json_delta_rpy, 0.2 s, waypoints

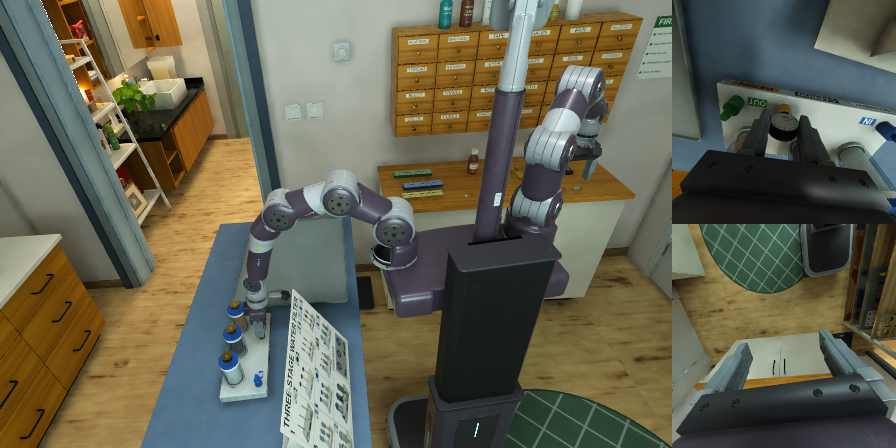R 295 -419 426, 0 0 -100, 0 100 0, 94. L 135 638 75, 0 10 -99, -100 1 0, 38. Base. Camera -752 416 1111, 81 -5 -59, -11 -99 -6

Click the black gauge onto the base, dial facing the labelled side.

{"right": {"position": {"x": 0.4, "y": -1.1, "z": -0.4}, "rotation": {"roll": 0.2, "pitch": -0.3, "yaw": 0.0}}, "left": {"position": {"x": 6.2, "y": -4.0, "z": 62.3}, "rotation": {"roll": 0.1, "pitch": -0.1, "yaw": 0.6}, "grip": 0.50}, "base": {"forward": -0.6, "left": -0.8, "turn_left": 0.0}}
